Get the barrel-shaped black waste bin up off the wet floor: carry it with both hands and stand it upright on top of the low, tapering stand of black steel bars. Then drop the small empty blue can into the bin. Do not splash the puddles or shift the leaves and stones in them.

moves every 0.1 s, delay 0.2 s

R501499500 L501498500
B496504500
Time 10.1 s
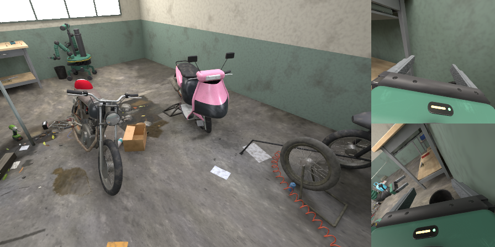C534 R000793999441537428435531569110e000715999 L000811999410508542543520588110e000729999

B488513500
B477524500
B469532500
B465535501
B467533501
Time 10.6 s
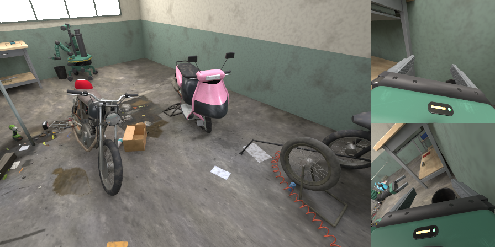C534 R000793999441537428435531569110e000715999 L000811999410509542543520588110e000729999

L500499501 B473527500
B483517500
hold
hold
R499500503
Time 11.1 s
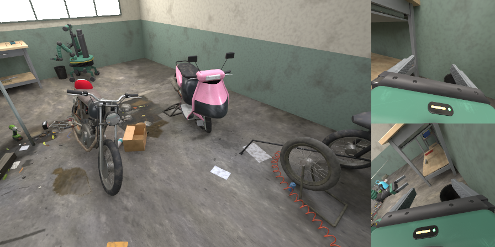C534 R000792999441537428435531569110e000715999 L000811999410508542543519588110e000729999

hold
hold
hold
hold
hold
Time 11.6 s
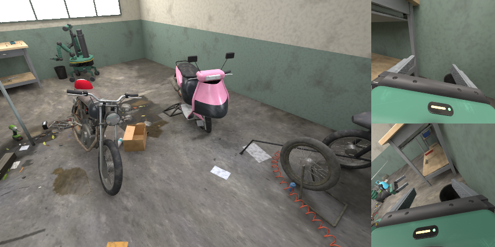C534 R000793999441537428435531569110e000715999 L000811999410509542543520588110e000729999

R488503495501502499497 L490503494499499495496
R475508490503504497493 L480508487498498489490
R466511486504505496500 L474511485497497486500
R463512485505506495495 L473512486496496484494
R461513484506507495500 L473513489497496483500
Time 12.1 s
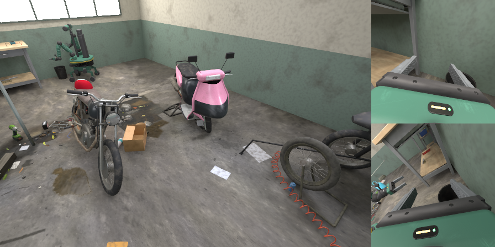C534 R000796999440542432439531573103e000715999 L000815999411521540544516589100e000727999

R461515483506507495493 L474513493497496483493
R462516482506508494500 L475513498497495483500
R463518482506508494493 L477513503496494483492
R465519481507508494500 L480514509496494483500
R466522480507509494490 L482515515497494483491
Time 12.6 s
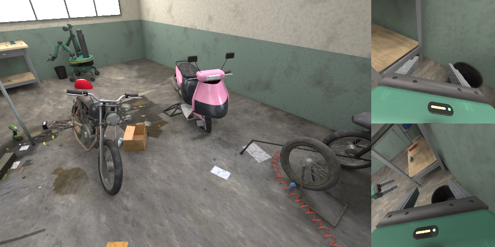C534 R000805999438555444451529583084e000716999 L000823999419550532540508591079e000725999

R470526480508510494500 L485516521498493484500
R475530481509511493487 L488517528498493484490
R481534483509511492500 L492519535498492485500
R489537486509510493490 L496519540499491487492
R499538493508509494500 L500518540499491489500
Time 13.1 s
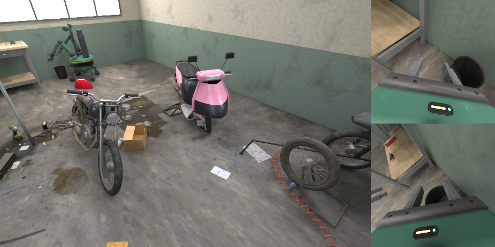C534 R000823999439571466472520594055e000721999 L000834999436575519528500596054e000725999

R507536499507508494500 L502516536499492492500
R511534504506507496500 L504517537500492494500
R514537511506506497500 L507519540501491494500
R515536518505504498500 L511523542501490495500e483511505
R514534523504503499500 L514525540501489497500e480515497
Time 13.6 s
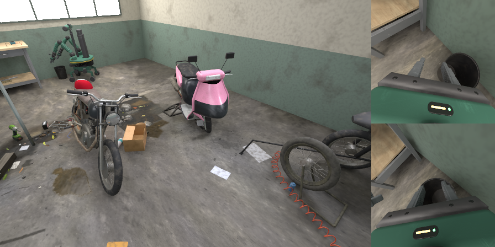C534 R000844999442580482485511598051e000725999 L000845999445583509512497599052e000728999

R513531525503502500500e483515485 L514525535502489500500e478517498
R510527525502501500500 L515526529502489502500
R507523524502501500500 L515525522502489503500
R505519521 L514523514502490504500
R504513516 L510517508501492503500
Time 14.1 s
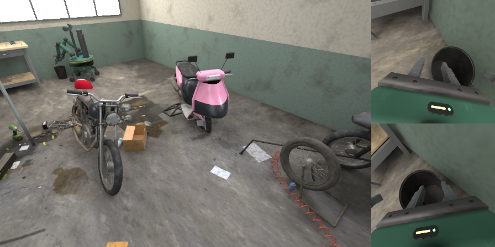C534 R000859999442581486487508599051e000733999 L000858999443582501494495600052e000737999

R503506508 L505508504
L502501501500499501500
hold
hold
hold
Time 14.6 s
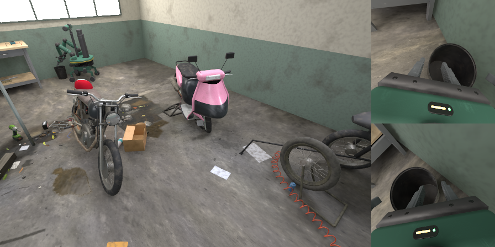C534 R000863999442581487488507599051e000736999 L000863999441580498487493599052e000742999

hold
hold
R500498500 L501497499
R500497499
hold
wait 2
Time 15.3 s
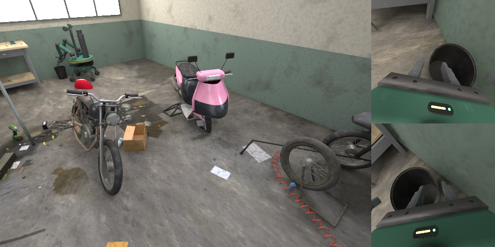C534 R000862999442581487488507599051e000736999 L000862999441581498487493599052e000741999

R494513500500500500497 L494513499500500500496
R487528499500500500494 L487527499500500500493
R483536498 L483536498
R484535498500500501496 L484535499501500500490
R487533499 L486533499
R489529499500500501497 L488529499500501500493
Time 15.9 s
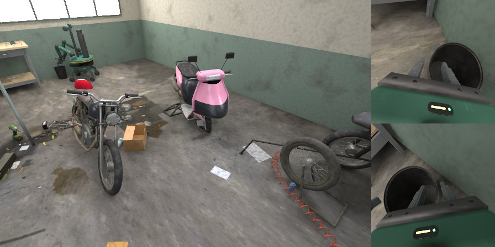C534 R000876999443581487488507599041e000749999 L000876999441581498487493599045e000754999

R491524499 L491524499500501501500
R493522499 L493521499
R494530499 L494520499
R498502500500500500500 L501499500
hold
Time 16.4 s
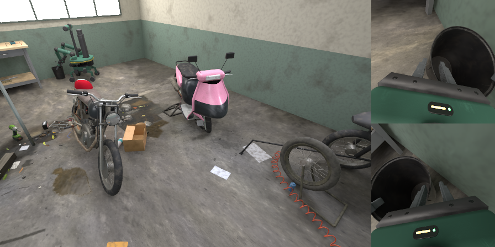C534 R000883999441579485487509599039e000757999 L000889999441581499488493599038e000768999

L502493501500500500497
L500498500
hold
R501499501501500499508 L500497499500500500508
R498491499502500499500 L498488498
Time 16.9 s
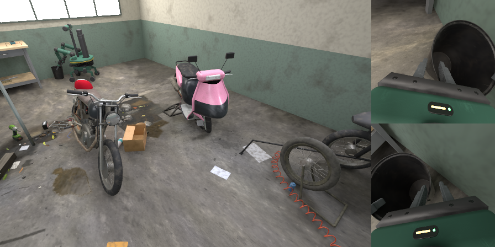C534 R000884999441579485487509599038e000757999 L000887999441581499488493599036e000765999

R494483496503500499507 L495477497500500500516
R486478492502501499500 L488471493
R480481488501501499500 L480472488
R476487486501500499500 L473480485
R476491486 L472488484
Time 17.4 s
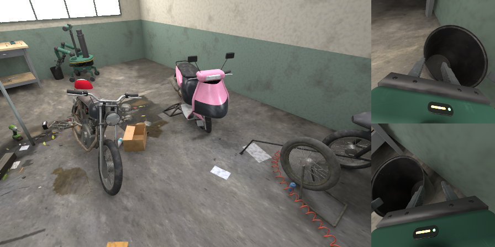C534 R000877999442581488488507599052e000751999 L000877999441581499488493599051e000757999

R484495491 L481494489
R495497496500500500503 L493497496499500500503
hold
L501498500500500501500
hold
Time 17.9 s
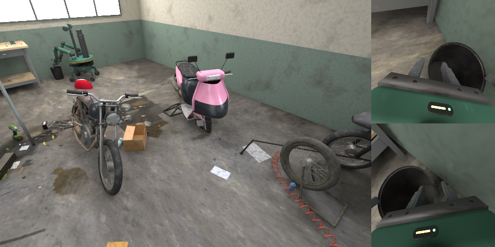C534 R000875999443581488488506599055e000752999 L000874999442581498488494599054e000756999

hold
hold
hold
hold
R496510499500500501490 L497511499500499500490
R492521497500500501486 L493523497500499500486
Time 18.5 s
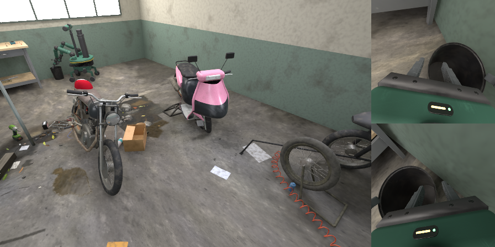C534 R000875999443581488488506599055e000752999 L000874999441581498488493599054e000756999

R491526496 L492528497
R492522497499500501497 L493523498500500500483
R493518498 L494519498
R494516499 L495517499500500500486
R495514499 L496514499
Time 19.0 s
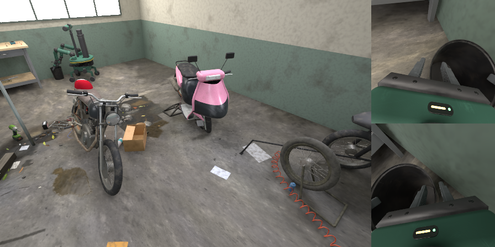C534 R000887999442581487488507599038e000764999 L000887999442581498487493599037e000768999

R497512500 L496511500
R498506500 L498506500
L500501500
hold
R501498500
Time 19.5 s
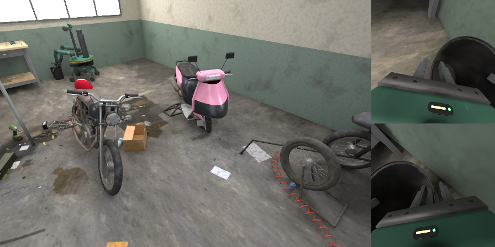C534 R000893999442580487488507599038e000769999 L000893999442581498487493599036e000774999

R501498500500500500462 L500498500500500500464
hold
hold
hold
hold
hold
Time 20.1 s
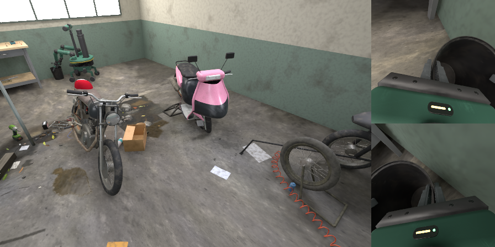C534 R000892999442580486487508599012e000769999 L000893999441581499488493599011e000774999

hold
hold
hold
L501499498498498500500
hold
hold
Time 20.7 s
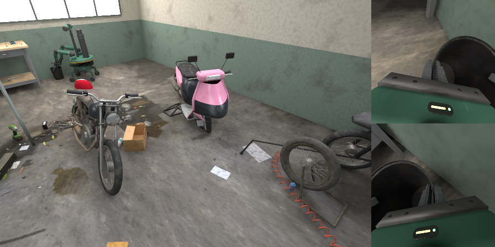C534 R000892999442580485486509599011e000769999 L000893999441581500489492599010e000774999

hold
R502488504 L503487501
R505476507 L505475504e505477514
R507464510 L507464508
R509459511 L509460510
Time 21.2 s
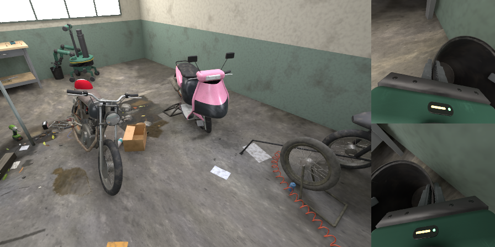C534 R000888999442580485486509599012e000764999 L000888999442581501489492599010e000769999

R512455515 L512456514
R515452518 L515452518
R518452521 L518453523
R521454524 L520455526
R523456526 L522457529
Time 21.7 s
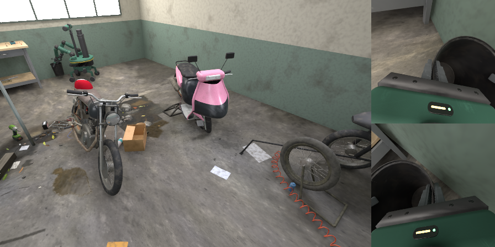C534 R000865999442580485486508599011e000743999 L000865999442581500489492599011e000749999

R524458526 L524459531
R525460527501502500500 L524461532498499501500
R524462526 L524463532
R521466522 L521467530
R517471518 L518472525499499500500
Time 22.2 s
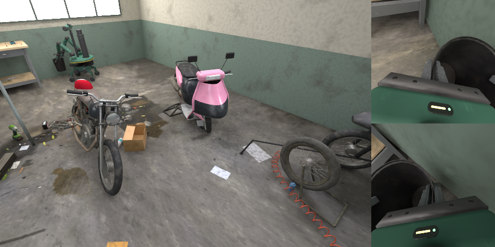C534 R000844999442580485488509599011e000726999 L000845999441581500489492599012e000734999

R510481509 L511483516
hold
L501498504
R500497496502501501500
R500496496
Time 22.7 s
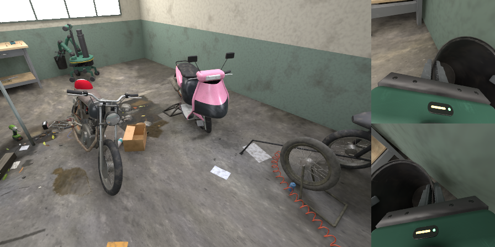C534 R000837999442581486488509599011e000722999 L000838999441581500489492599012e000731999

hold
hold
B497503504
B492509512
B485516520
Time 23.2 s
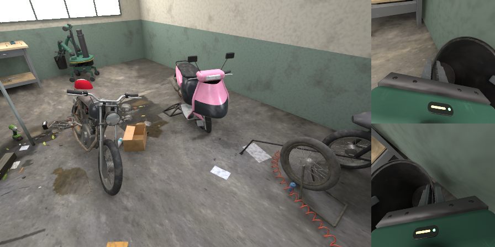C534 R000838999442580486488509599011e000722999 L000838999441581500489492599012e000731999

B479522528
B474527536
B469532542
B464536548
B459540554
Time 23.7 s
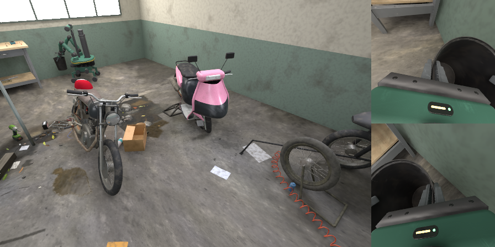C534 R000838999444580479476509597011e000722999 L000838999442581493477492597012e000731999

B456543558
B454545561
B452546563
B451547564
B452547564
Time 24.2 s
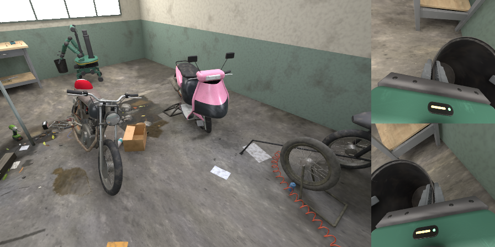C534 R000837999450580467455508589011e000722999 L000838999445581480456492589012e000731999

B453546563
B454545561
B456542558
B460539554
B464536548
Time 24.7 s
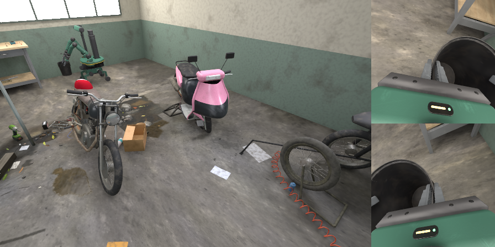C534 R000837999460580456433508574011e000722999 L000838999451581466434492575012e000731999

B469531542
B474526535
B480521528
B486515520
B492509511
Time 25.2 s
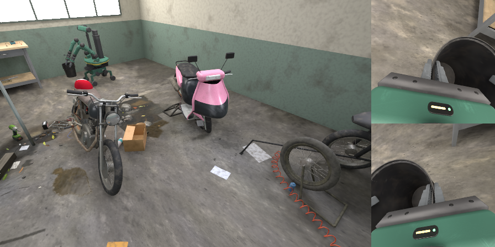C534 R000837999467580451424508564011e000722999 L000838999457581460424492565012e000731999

B497504505
R501498497 B500506506
B501514513
B501523523
B501532532
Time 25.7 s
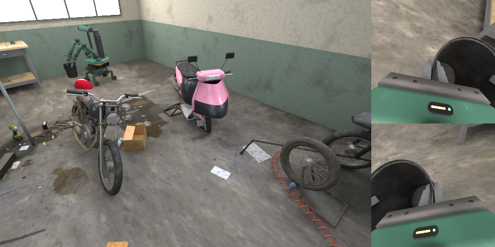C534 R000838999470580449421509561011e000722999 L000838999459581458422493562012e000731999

B500540539
B500547546
B500552553
B500557558
B500562562
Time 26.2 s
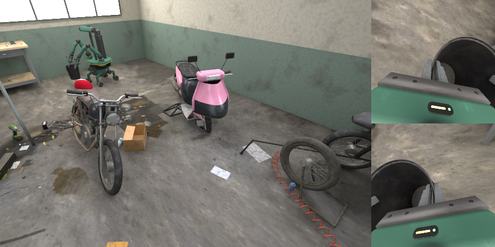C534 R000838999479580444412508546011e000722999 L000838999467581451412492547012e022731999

B499565566
B499567568
B499567568
B499567567
B499565566
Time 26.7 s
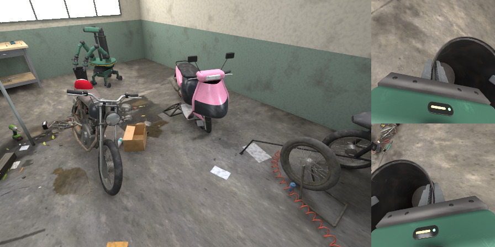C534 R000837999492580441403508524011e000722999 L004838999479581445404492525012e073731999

B499563564
B499559560
B500554554
B500547548
B500540541
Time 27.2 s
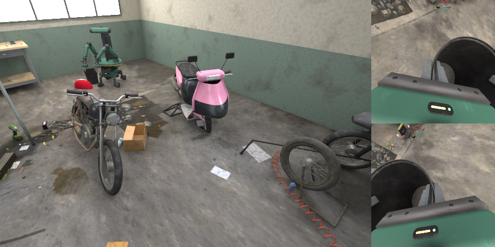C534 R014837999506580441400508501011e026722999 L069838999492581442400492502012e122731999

B500533534
B501525526
B501517517
B500508508
B502504504
